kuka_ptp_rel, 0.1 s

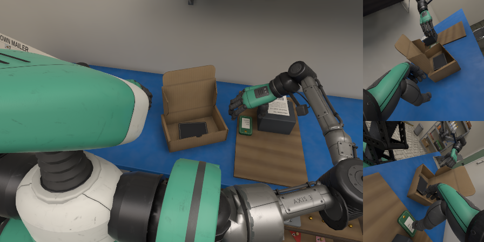R joints 91 72 -76 87 125 -84 -95, 505 -327 923, 20 8 -98, -25 97 2, 79, tips 15 -1 124, 21 93 126, 4 93 125, -13 94 121, -28 94 108. L joints 63 52 -50 125 72 -60 5, 460 42 928, 11 -18 -98, -51 84 -21, 39, tips 15 -19 124, 21 -74 125, 3 -74 125, -13 -75 122, -27 -76 109. Torso joints 191. Base. Camera -81 -216 1513, 65 13 -74, 20 -98 0

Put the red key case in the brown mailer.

R: GRIP(71.9)
L: GRIP(39.2)
